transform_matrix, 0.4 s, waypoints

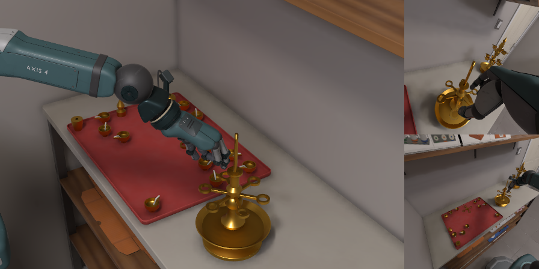R 523 -325 225, 32 15 -93, 45 -89 1, 32, tips 15 14 124, 15 79 126, 6 43 74. Base. Camera -29 -1129 930, 46 70 -55, 83 -55 0
matrix: 0.831 0.454 0.321 0.523 0.428 -0.891 0.151 -0.325 0.355 0.012 -0.935 0.225; gripper: 0.032; thumb: 0.015 0.014 0.124; index: 0.015 0.079 0.126; middle: 0.006 0.043 0.074
base: 0.000 0.000 0.000

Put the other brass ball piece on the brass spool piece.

matrix: 0.711 0.638 0.295 0.563 0.590 -0.770 0.243 -0.184 0.382 0.001 -0.924 0.193
